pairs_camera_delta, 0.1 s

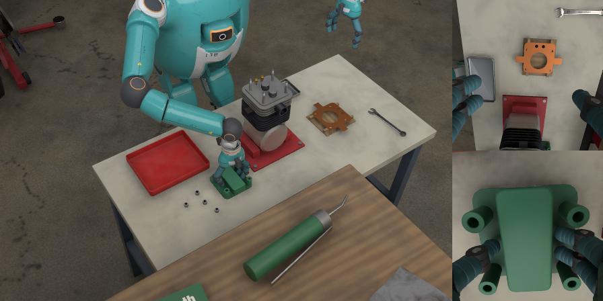R 18 91 1717, 1 65 76, 84 -42 35, 57, tips 0 -38 145, 12 36 146, -12 36 147. L 387 -379 1714, 0 67 74, 55 62 -56, 95, tips 0 56 145, 12 -56 147, -12 -56 147. Base. Camera 1374, -1 -66 -75

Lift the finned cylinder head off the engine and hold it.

R: position x=+0 y=+0 z=+0 grip=+7 thumb thumb_x=+0 thumb_y=-3 thumb_z=+0 index index_x=+0 index_y=+4 index_z=+0 middle middle_x=+0 middle_y=+4 middle_z=+0 | L: position x=+0 y=+0 z=+0 grip=-1 thumb thumb_x=+0 thumb_y=+1 thumb_z=+0 index index_x=+0 index_y=+0 index_z=+0 middle middle_x=+0 middle_y=+0 middle_z=+0 | base forward=+0 left=+0 turn_left=+0.0
